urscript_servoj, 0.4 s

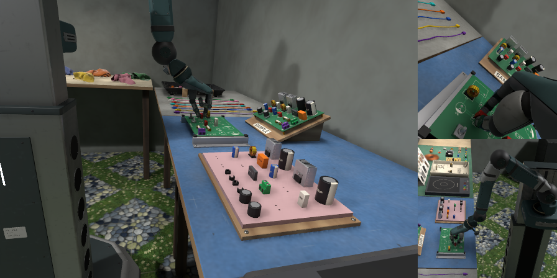R joints 88 51 123 -36 2, 91 -496 849, 3 -10 -99, 0 -100 10, 0, tips 15 37 124, 16 56 126, 6 44 66. Torso joints 725. Base. Camera -721 -321 1044, 92 -24 -33, -22 -97 8
servoj([1.5419, 0.8873, 2.1454, -0.6365, 0.0374])
rq_move(255)
set_thumb([0.015, 0.037, 0.124])
set_index([0.016, 0.056, 0.126])
set_middle([0.006, 0.044, 0.066])
set_torso([0.725])
set_base([0.000, 0.000, 0.0000])

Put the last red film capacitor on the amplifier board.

servoj([1.5400, 0.8949, 2.1426, -0.6389, 0.0390])
set_thumb([0.016, 0.044, 0.122])
set_index([0.017, 0.049, 0.123])
set_base([0.000, 0.000, -0.0004])
